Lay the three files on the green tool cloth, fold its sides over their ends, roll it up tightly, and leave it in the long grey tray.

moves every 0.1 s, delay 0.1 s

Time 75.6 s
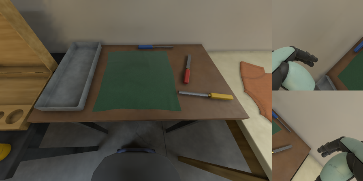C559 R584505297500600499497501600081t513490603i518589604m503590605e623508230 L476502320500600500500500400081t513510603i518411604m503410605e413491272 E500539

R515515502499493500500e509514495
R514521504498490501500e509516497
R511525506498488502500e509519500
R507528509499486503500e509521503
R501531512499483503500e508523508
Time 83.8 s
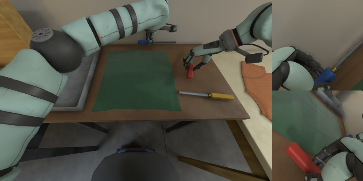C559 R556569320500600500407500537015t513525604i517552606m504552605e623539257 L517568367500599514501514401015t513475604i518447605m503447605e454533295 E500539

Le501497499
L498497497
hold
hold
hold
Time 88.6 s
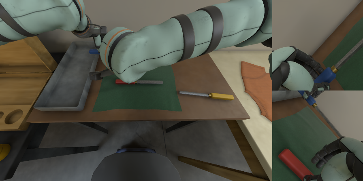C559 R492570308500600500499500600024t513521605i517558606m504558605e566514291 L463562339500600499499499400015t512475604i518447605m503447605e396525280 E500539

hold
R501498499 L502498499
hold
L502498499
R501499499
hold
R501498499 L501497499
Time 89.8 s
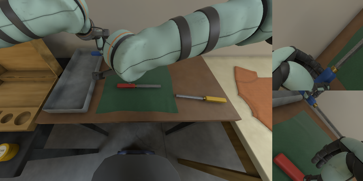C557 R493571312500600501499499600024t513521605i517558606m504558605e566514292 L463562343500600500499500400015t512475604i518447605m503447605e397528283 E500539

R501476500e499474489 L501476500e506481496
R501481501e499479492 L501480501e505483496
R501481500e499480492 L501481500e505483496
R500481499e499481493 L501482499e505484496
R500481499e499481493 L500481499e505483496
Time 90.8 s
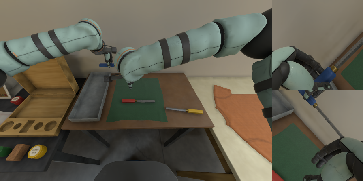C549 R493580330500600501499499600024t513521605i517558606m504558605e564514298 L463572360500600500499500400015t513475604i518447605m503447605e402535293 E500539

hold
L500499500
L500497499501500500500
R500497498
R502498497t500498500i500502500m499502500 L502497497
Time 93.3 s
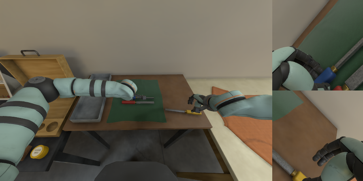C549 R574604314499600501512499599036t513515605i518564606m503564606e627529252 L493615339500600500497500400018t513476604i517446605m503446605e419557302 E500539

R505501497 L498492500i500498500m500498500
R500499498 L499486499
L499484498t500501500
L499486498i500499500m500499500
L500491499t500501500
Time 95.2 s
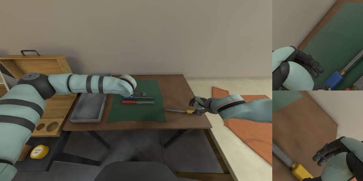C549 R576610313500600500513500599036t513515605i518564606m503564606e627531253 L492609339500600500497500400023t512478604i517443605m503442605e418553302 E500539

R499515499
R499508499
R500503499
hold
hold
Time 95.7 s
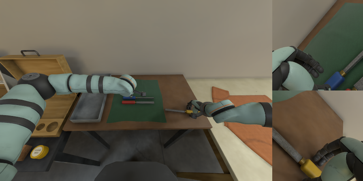C549 R576616314500600500513500599036t513515605i518564606m503564606e627533256 L492609339500600500497500400023t512478604i517443605m503442605e418553302 E500539

Rt500504500i500495500m500497500
Rt500506500i500493500m500494500
Rt500506500i500492500
Rt500505500i500492500m500494500
Rt500505500i500492499m500494500
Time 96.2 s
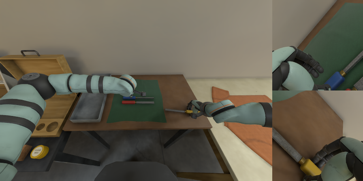C549 R576616314500600500513500599025t513521605i518557606m503558606e627533256 L492609339500600500497500400023t512478604i517443605m503442605e418553302 E500539

Rt500504500i500492499m500494500
Rt500502500m500494500
Rt500499500i500498500m500494500
Rt500505499i500496499m500498499
Rt501514496i500492497m500498498
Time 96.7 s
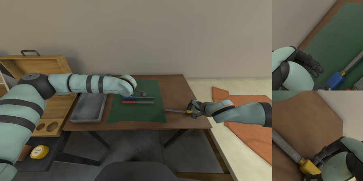C549 R576616314500600500513500599017t513521605i518551606m503551606e627533256 L492609339500600500497500400023t512478604i517443605m503442605e418553302 E500539

Rt502521493i499488495m500496497
Rt502522493i499487495m501494497
hold
hold
hold
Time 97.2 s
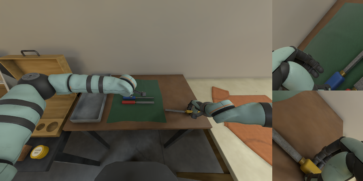C549 R576616314500600500513500599015t513524605i518551606m504552605e627533256 L492609339500600500497500400023t512478604i517443605m503442605e418553302 E500539

hold
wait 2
R499497499
R499491499
R499485499
R499482499
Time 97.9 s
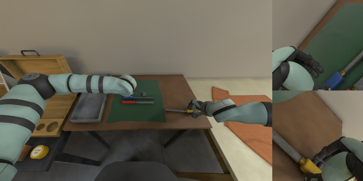C549 R576614314500600500513500599015t513524605i518551606m504552605e627532255 L492609339500600500497500400023t512478604i517443605m503442605e418553302 E500539

R498482499
R499488499
hold
hold
hold
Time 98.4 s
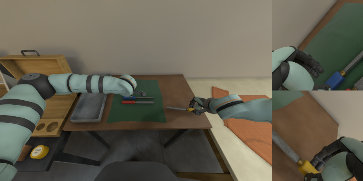C549 R576609314500600500513500599015t513524605i518551606m504552605e627530252 L492609339500600500497500400023t512478604i517443605m503442605e418553302 E500539

hold
R497497499500497500500 L494493498499500500500t500504500i500497500m500497500
R495495500500493500500 L487488498498500500500t500509500i500491500m500491500
R492492502500489499500 L475487498497501500500t500514500i500486500m500486500
R489490503500485500500 L464487497495501500500t500517500i500483500m500484500
R487489504500483500500 L455490495494501500500t500519500i500482500m500483500
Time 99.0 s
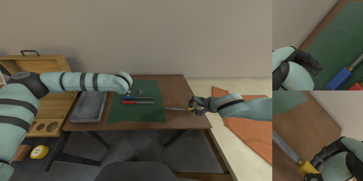C549 R574607314500600499503501600015t513524605i518551606m504552605e627529252 L486605339500600498497498400039t512486604i518435605m503434605e412551300 E500539

R487490504501482500500 L450494495494501500500t501516500i500486500m500482500
R487491503501482500500 L450496495494501500500t501513499i500488499m500487500
R487492503500482500500 L454496495495501501500
R485495503500481500500 L466497496496501501500t500504499
R485497503500481501500 L478498498
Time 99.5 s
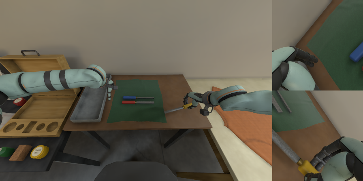C549 R568603317501600500469500595015t513524605i518551606m504552605e627528252 L461602336499599487495487401081t513509604i518412605m503411605e392546287 E500539

R485497502500482501500 L490498499499500500500
R485497502500482500500 L497498499
R485497502500482500500e492495515
R485497502500481500500
R484497502501481500500
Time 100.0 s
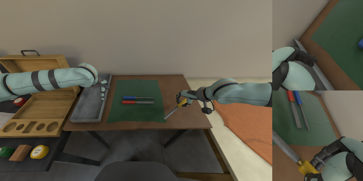C549 R559602319500600500437500578015t513524605i518551606m504552605e624526258 L455602336499599485494485401081t513510603i518412605m503411605e387545284 E500539

R484497502501482500500
R485497502500482500500
R485497502500481500500
R484497502500481500500
R484497502500482500500
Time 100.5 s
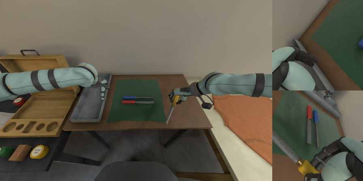C549 R551601320500600500414500551015t513524605i518551606m504552605e621526266 L455601335499599485494485401081t513510603i518412605m503411605e388545284 E500539

R485497502501482500500
R485497502501481500500
R484498502500481500500
R482498501500482500500
R481498500500482500500
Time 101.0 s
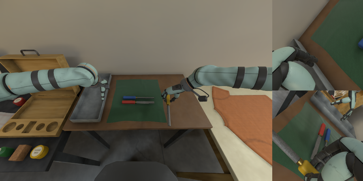C549 R542600322500600500401500517015t513524605i518551606m504552605e616531275 L455601335499599485494485401081t513510603i518412605m503411605e388545284 E500539

R481499500500483500500
R488499500500490500500
R496498499
R500498498t503520493m499494498
hold
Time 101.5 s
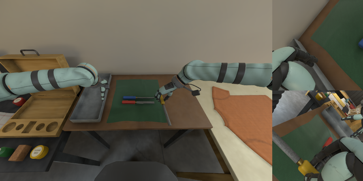C549 R534600323500600500400500494015t513524605i518551606m504552605e611534282 L455601335499599485494485401081t513510603i518412605m503411605e388545283 E500539

hold
hold
R501499499 L501499499
R501499499 L501499499
hold
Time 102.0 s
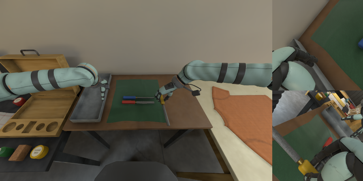C549 R535600323500600500400500494014t514524604i518551606m503551605e611534282 L455602335499599485494485401081t513510603i518412605m503411605e388545284 E500539

R500499499
hold
hold
R490498499500492500500
R480499499500484500500e482505518
R477499499500482500500e477506521
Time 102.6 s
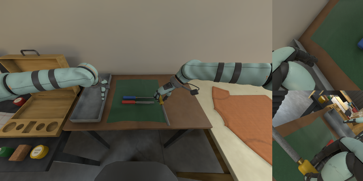C549 R532601323500600500401500485014t514524604i518551606m503551605e609535283 L455601335499599485494485401081t513510603i518412605m503411605e388545284 E500539

R477499499501481500500e476508520
R477499499501481500500e475508519
R478499499500482500500
R478499499500482501500e474515517
R477499499500482501500t501519494i499486495m501495498e472515516
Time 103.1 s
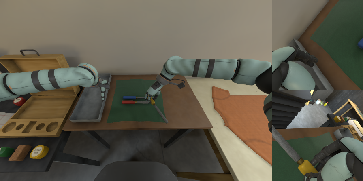C549 R519601323500600500413500451014t514524604i518551606m503551605e596539294 L455602335499599485494485401081t513510603i518412605m503411605e388545284 E500539

R478500499500482500500e470514515
R478499499501482500500e470517513
R478500498501482500500e468517512
R478501497500482500500e467517510
R478501497500482500500e465513509
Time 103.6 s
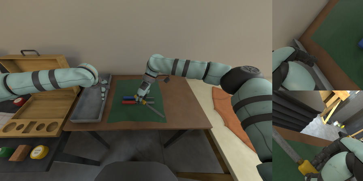C549 R505602323500600500438499421015t513524605i517551606m504551605e577549302 L455602335499599485494485401081t513510603i518412605m503411605e388545284 E500539

R478501497501482500500e464512507
R478501497501482500500e463512504
R480503497501482500500e463510502
R485506497500482500500e466512500
R490509498500482500500e470513499
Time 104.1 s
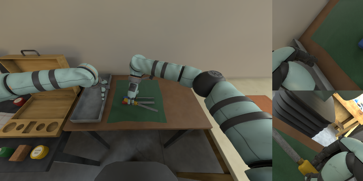C549 R495604322500600500466500406015t513524605i517551606m504551605e561554304 L455602335499599485494485401081t513510603i518412605m503411605e388545284 E500539

R496514499501484500500
R500516499501486500500
R501516498500490500500
R501514498500495500500
R501511499501498500500
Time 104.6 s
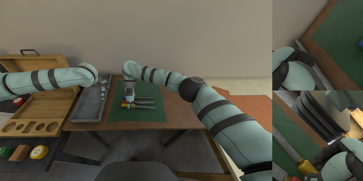C549 R493613321500600499492499400015t513524605i517551606m504551605e550560303 L455601335499599485494485401081t513510603i518412605m503411605e388545284 E500539

R501507498t500515495i500489496m500496498
R501505497500500500500t500505499i500497499m500499500
Rt501500500i500501500m500501500
Rt501500500i500502500m500502500
Rt500499500i500503500m500503500
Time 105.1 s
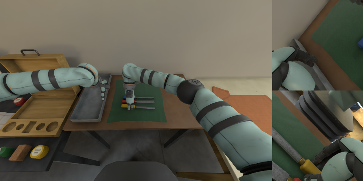C549 R492616321500600500493500400017t513522605i517552606m504552605e549562303 L455602335499599485494485401081t513510603i518412605m503411605e388545284 E500539

Rt500498500i500503500m500503500
R502499498t500496500i500507500m500505500
hold
Rt500497500i501506500
hold
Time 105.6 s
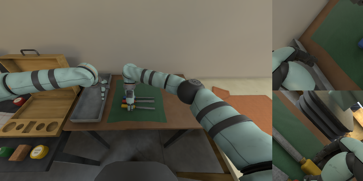C549 R493616321500600500493500400025t513520605i517558605m503557605e549562303 L455601335499599485494485401081t513510603i518412605m503411605e388545284 E500539

Ri501502500
Rt499498500i501501500 L502498499
Rt500501500
Rt500506499i500497500m500498500
R501499499t501512498i499493499m500497499
Rt501514497i499491498m500496499
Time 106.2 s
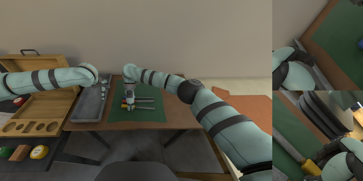C549 R493616321500600500492500400025t513521604i518560605m503558605e549562303 L455601335499599485494485401081t513510603i518412605m503411605e388545284 E500539

Rt501511497i500492498m500496499
Rm500496499
R501498499t500501500i500498500m500498500
R501494499t499496501i500502501m500500501
R502489499 L502498499
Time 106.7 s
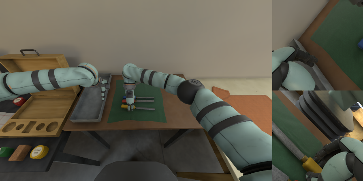C549 R493616321500600500492500400016t513527603i518556605m503556605e549562303 L455601335499599485494485401081t513510603i518412605m503411605e388545284 E500539

R506483499500502500500i500501500 L508499498
R512478501500505500500m500499500 L517501497
R521480504500510500500t500499500m500500499 L530502496499499500500
R529483506500515500500t500497500i500502500m500503500 L542503495
R534485507500517501500t500495500i500503500m500505500 L549505494499499501500
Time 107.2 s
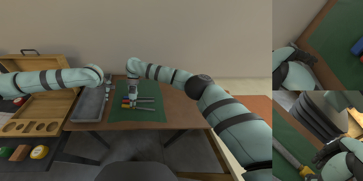C549 R498607323500600500484500401020t513523604i518557605m503555605e557557304 L463602335499599484495484401081t513510603i518412605m503411605e394546288 E500539

R536486508499517500500i500503500 L551505494499499500500
R536487508499518500500t500497500m500503500 L545508494499499500500
R534487507500518500500 L535510495500499500500
R533487508500518500500 L521512496
R531488509500518500500 L509515496
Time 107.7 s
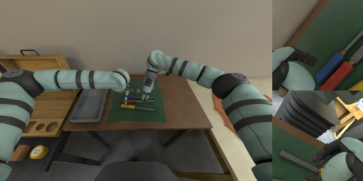C549 R518599328499600500449500414029t512518604i518560605m503561605e583553300 L488608332499598482497482402081t513511603i518412605m503411605e415550300 E500539

R524492509500517499500 L503514495502500499500
R517494510500517499500e515494493 L500510494504500499500
R512496510500518500500 L499506492507500500500
R508498510500518500500 L499504492510500500500
R507499510500518500500 L500503493509500500500
